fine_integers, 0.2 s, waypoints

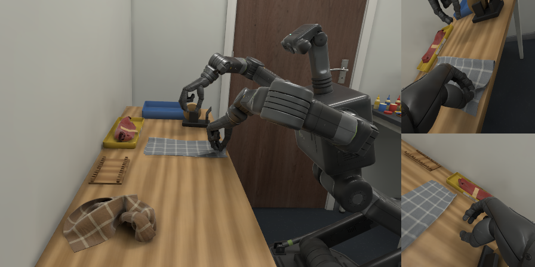R 537 -212 908, 5 22 -98, 99 12 7, 23, tips 15 28 124, 24 65 125, 6 66 125, -10 40 66, -22 39 59. L 444 -17 820, 0 -3 -100, -70 71 -2, 0, tips 15 -42 123, 23 -54 125, 7 -54 125, -10 -43 56, -22 -42 51. Base. Camera 627 1052 1231, -10 -94 -32, -99 9 6
53708,-21174,90829,-19978,-22632,-2945,2264,1505,2779,12445,2376,6520,12542,646,6567,12542,-999,4009,6600,-2158,3883,5928,44379,-1743,81997,11897,-28984,452,0,1514,-4226,12286,2336,-5437,12470,672,-5421,12482,-975,-4277,5624,-2196,-4229,5104,0,0,0

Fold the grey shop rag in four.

53707,-21179,90828,-19979,-22635,-2942,2291,1502,2790,12445,2377,6513,12543,669,6571,12529,-1007,4012,6560,-2104,3902,5902,44387,-1748,81996,11898,-28984,451,1192,1517,-2923,12386,2336,-6644,12522,620,-6675,12529,-974,-4016,6237,-2097,-4030,5603,0,-3,0
